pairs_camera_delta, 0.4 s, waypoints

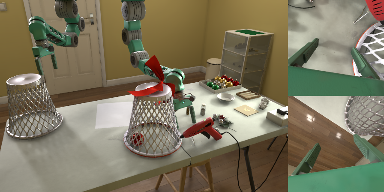R -545 -149 1313, 7 91 40, -36 40 -84, 104. L 215 144 1187, 23 97 4, -87 23 -44, 103. Base. Camera 665, -1 -90 -43

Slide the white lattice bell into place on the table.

R: position x=+0 y=+0 z=+0 | L: position x=-31 y=+8 z=-16 rotation rx=+0.0 ry=+0.0 rz=+0.1 | base forward=+0 left=+0 turn_left=+0.0
